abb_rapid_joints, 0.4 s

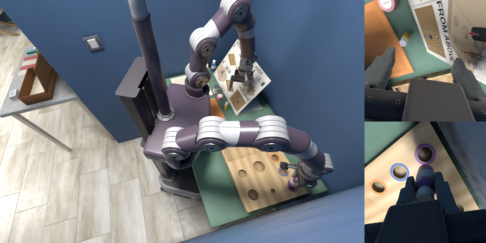R joints -5 51 14 69 1 40 -1, 585 -140 131, 11 2 -99, 10 -100 0, 32. L joints 31 8 27 125 -1 19 59, 288 328 182, 0 0 -100, 100 0 0, 94. Torso joints 760. Base. Camera 193 -451 973, -19 51 -84, 97 25 -7
T_ROB_R: MoveAbsJ [-5.1,51.2,14.1,68.9,0.5,39.5,-0.7], vmax, fine, tool0;
T_ROB_R: g_MoveTo 32.2;
T_ROB_L: MoveAbsJ [31.3,8.3,27.1,125.4,-0.8,19.1,59.4], vmax, fine, tool0;
T_ROB_L: g_MoveTo 94.0;
Set_torso [760.4];
Set_base [0.0,0.0,0.0];

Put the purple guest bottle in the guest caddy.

T_ROB_R: MoveAbsJ [-5.4,55.5,12.2,64.1,0.4,41.9,-0.4], vmax, fine, tool0;
T_ROB_R: g_MoveTo 26.4;
T_ROB_L: MoveAbsJ [36.0,6.7,27.1,127.0,-0.7,19.1,55.3], vmax, fine, tool0;
Set_base [-0.2,-0.1,0.0];
